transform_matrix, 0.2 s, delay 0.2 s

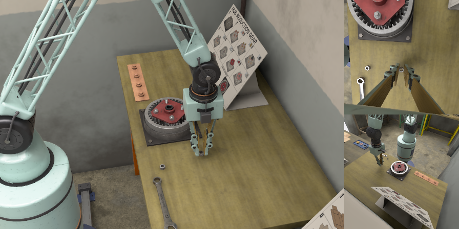R 0 -597 853, 0 0 -100, -8 -100 0, 17. Camera -1043 -289 1938, 74 -15 -65, -21 -98 -1
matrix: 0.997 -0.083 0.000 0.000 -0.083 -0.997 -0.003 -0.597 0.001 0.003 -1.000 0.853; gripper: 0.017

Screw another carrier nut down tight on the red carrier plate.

matrix: 1.000 0.016 0.000 0.043 0.016 -1.000 0.001 -0.592 0.000 -0.001 -1.000 0.924; gripper: 0.012
